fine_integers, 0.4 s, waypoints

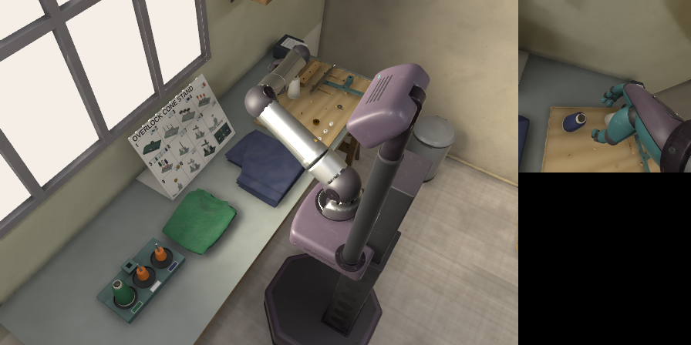R 535 -415 202, 0 0 -100, 86 -50 0, 58, tips 15 10 124, 24 83 126, 6 84 125, -10 40 66, -22 39 59. Base. Camera -130 773 1363, 33 -51 -79, -84 -54 1
53492,-41507,20216,-27228,-15626,-53,5839,1535,1017,12441,2365,8343,12562,610,8369,12507,-974,4020,6582,-2169,3889,5944,0,0,0

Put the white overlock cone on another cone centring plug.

53994,-56485,18114,-28394,-13541,-9,5843,1526,1028,12442,2361,8333,12563,604,8307,12507,-979,4024,6560,-2140,3897,5896,3,-12,0
